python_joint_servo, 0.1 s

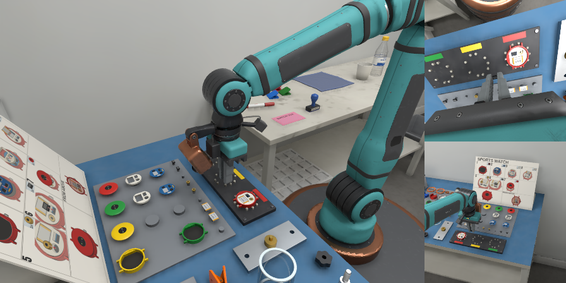R joints -2 -11 121 -1 70 -9, 529 18 863, 1 -1 -100, -20 98 -1, 11. Camera 707 527 1302, -23 -82 -53, -96 29 -3
arm.servo_j([-0.042, -0.186, 2.106, -0.009, 1.214, -0.155])
arm.gripper.move(0.011)

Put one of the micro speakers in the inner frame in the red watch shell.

arm.servo_j([-0.132, -0.239, 2.168, -0.003, 1.210, -0.067])
arm.gripper.move(0.008)
